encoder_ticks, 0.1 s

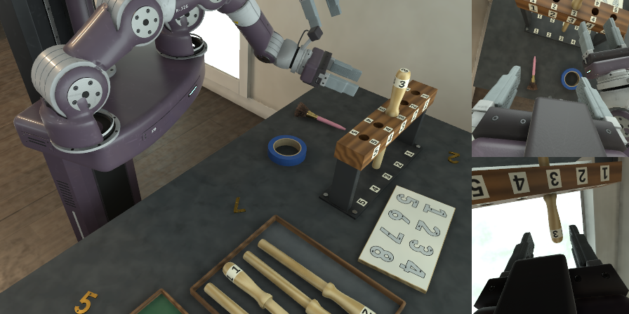R joints -64 57 14 72 74 -60 143, 487 267 273, 96 7 -25, -7 100 0, 60. L joints 50 4 14 115 44 42 -97, 371 403 364, 49 -13 -86, -26 -96 0, 94. Torso joints 758. Base. Camera 575 -654 797, -30 69 -66, 92 40 0
1317,2699,2207,2863,2895,1361,3679,60,2619,2096,2205,3361,2544,2523,939,94,758,0,0,2048

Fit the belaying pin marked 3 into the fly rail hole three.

done
